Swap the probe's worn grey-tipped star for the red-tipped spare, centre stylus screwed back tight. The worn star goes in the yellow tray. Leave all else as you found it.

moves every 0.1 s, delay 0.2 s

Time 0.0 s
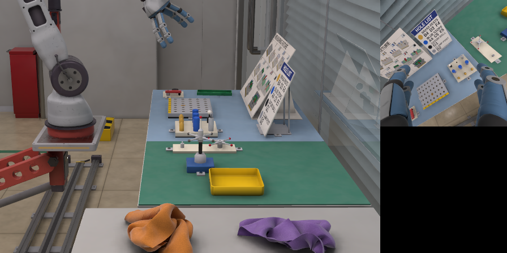C516 R486574787563577497454535419126t518426647i518574647m482574647r482426647e356512765

hold
R501501495500501500500t500504500i500496500m500496500r500504500
R503504488501503501500t500507500i500493500m500493500r500507500
R506507476502506503500t500510500i500490500m500490500r500510500
R509511463503509505500t500510500i500490500m500490500r500510500
R512514451505512506500t500509500i500490500m500490500r500510500
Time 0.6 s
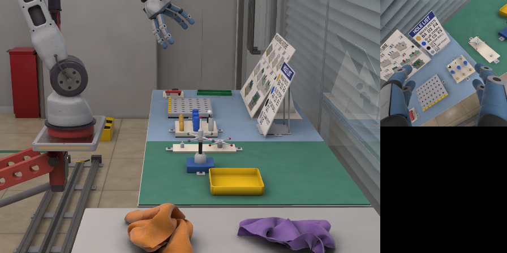C516 R487575784562578496451536421120t518432647i518568647m482568647r482432647e356511767

R514517444506516508500t500506500i500490500m500490500r500510500
R515518441506520510500t500505500i500489500m500489500r500511500
R515519440507522511500t500505500i500489500m500489500r500511500
R515518442508524511500t500507500i500489500m500489500r500511500
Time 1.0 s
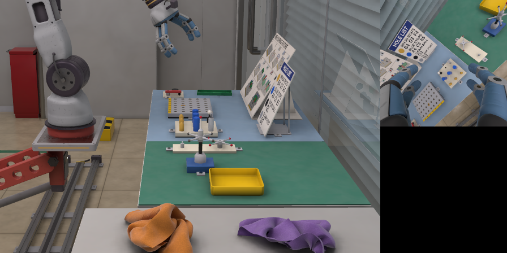C516 R492582759551586491430535438095t518443647i518554647m482554647r482446647e369507779

R515518444508525512500t500508500i500489500m500489500r500511500
R515518445508525513500t500508500i500489500m500489500r500511500
R514519445508525513500t500508500i500489500m500489500r500511500
R514520444507524512500t500508500i500495500m500495500r500505500
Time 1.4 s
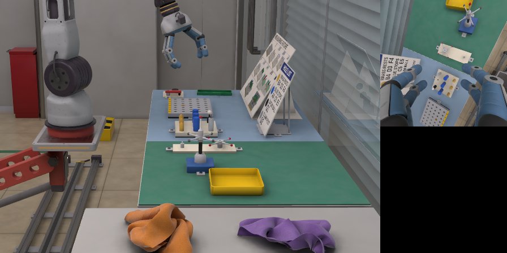C516 R497590734532594489408527472072t518452647i518540647m482540647r482460647e394504776

R515522442507524512500t500508500i500495500m500495500r500505500
R515523442507522511500t500509500i500496500m500496500r500504500
R515525443506519510500t500500499i500498499m500498499r500502499
R513525449505516508500t500512497i500480495m500480495r500520495
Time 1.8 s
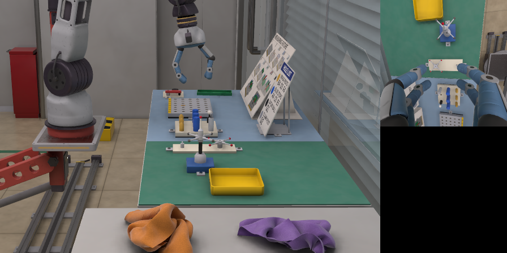C516 R502599710511599494401512508055t518463647i518533647m482533647r482467647e418508761

R511526456504513506500t500502500i500499500m500499500r500501500
R507525469502509504500t500504501
R505527482501506503500t500500501r500492502
R502526492
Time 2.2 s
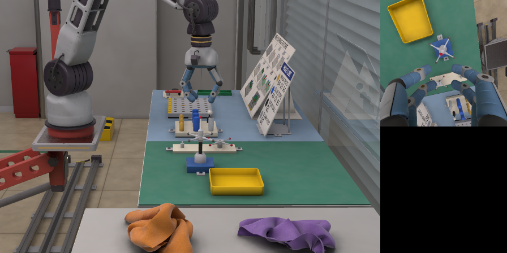C516 R505609692502600499404502526041t518468646i518525646m482525646r482475646e432514748

R501525497500501500500i500501500m500501500
R500518500
R500511501
R500505501
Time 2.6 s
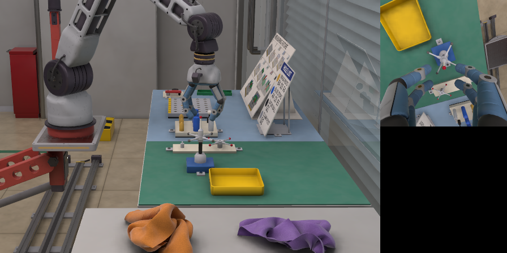C516 R506620689500600500405500530046t518469646i518531647m482531647r482470647e438519742

hold
hold
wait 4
R499506499t500502500i500498500m500498500r500502500
R498511499t500505500i500494500m500494500r500506500
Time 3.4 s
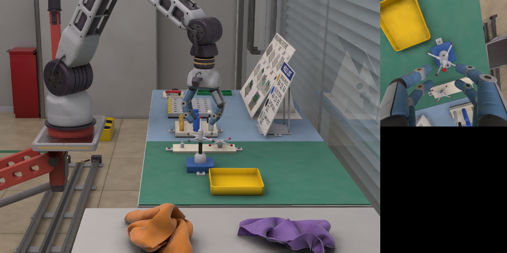C516 R506621689500600500405500530046t518469646i518531647m482531647r482470647e438520741

R499514499t500508500i500491500m500491500r500509500
R500514500499500499500t500510500i500495500m500495500r500505500
R500512500t500505500i500495500m500495500r500505500
R500508500i500498500m500498500r500502500
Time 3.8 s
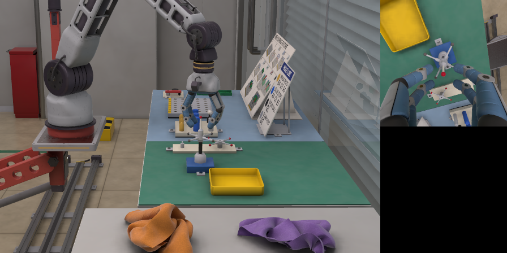C516 R506625689500600500405500530036t518474646i518526647m482526647r482474647e439520740

Rt500507497i500487496m500487496r500513496
Rt500501500i500498500m500498500r500501500
Rt500503500i500495499m500495499r500505499
Rt500510497i500486495m500486495r500514495
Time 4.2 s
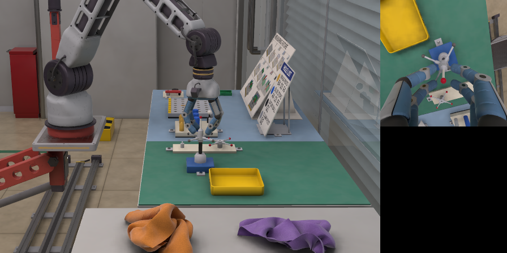C516 R506629689501600499405501530024t518480646i518520646m482520646r482480646e440521740

Rt500501501i500500501m500500501r500500501
Rt500501502i500504502m500500502r500500502
R500500500t500496501m500502503r500498503
Rm500498501
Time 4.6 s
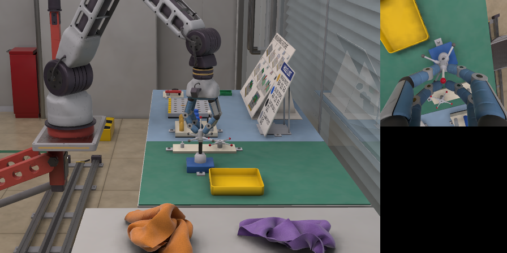C516 R506629689501600499405501530012t518486645i518514645m482509643r482491643e440521740

Rt500505498i500493498m500495498r500505498
Rt500516494i500479491m500483491r500517491
Rt500501501i500497500m500499501r500501501
Rt500502499i500494498m500497500r500502500
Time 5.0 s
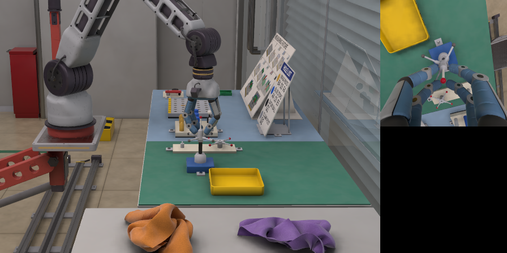C516 R506629689501600499405501530017t518484646i518517647m482511646r482489646e440521740

Rt500511495i500482492m500486494r500514494
Rt500521489i500470483m500473483r500527483
R499500500500496500500t500522488i500469482m500473482r500527482
R496500500500475500500t500522489i500468482m500473483r500527483
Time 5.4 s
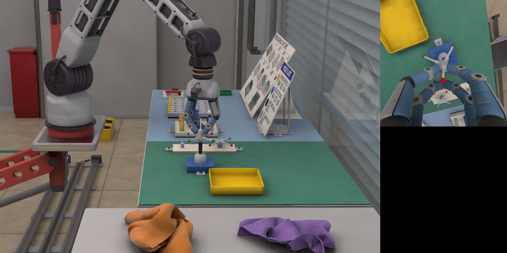C516 R506629689501600499405501530010t518487645i518513645m482505644r482494644e440521740

R492499500500452500500m500473483
R491499499500441501500
R491499497500440501500
R492500495500439500500
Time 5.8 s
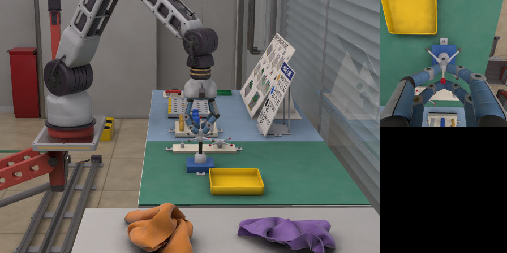C516 R504629689501600500401501484009t519488645i518512645m482505644r482495643e439520740

R493500493500439500500
R495500492500439500500
R497500491500439500500
R499500490500439500500
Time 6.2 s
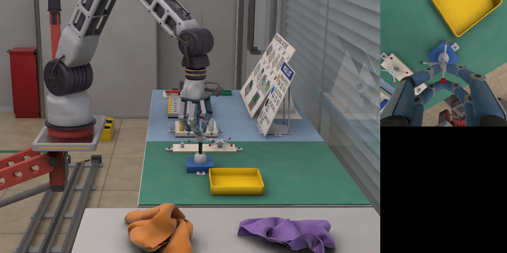C516 R500629687500600500451500413009t519488645i518512645m482505644r482495643e437520740

R501500491499439500500
R503500491499439500500
R505499492500439501500
R507500493500439501500
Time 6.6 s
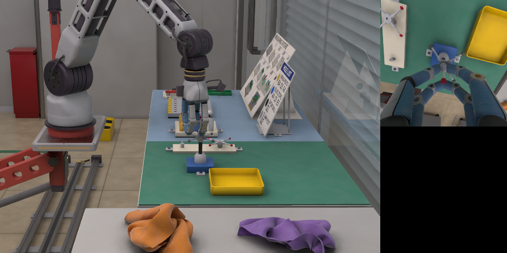C516 R500629683501600499538499407009t519488645i518513645m482505644r482495643e437521738

R508500495500439500500
R509500497500439500500
R509500499500439500500
R509500501500439500500
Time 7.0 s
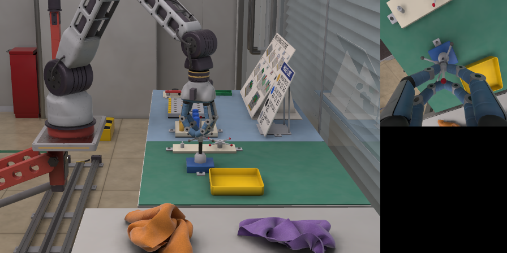C516 R503629680500600500596500472009t519488645i518513645m482505644r482495643e440523736

R509500503500439500500
R508500505499439500500
R507500507499439500500
R505500508500439500500
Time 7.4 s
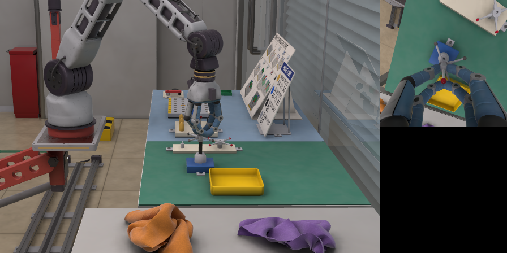C516 R507629681500600500582500558009t519488645i518513646m482505644r482495643e442524735

R503500509500439501500
R501500510500439500500
R499500509500443500500
R498500505500464500500
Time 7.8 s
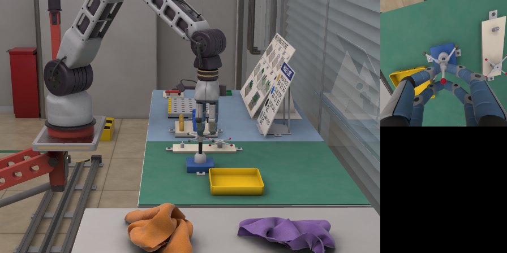C516 R509629684500600499506501600009t519488645i518512645m482505644r482495643e443524736

R499500502500486500500
hold
hold
R500500500500501500500t500516492i500475487m500479488r500521488
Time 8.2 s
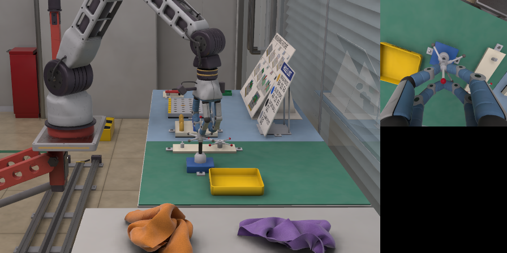C516 R509629686501600500463501593009t519488645i518512645m482505644r482495643e442523738

R500500499500505500500t500506498i500491497m500492497r500508497
R501500496500526500500t500499500i500500501m500500501r500500501
R501500492500548500500i500501500m500501500r500499500
R499500490500559500500t500500499
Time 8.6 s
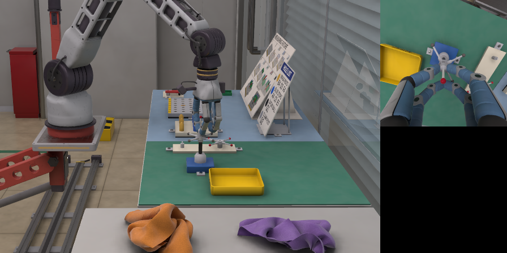C516 R509629686501600500470501595010t519487646i518513646m482506644r482494644e442523738

R497500490500561500500t500500499i500500499m500500499r500500499
R496500491500561500500t500497500i500502499m500502499r500498499
R495500493500560500500t500496500i500503499m500503499r500497499
R493500494500560499500t500498501
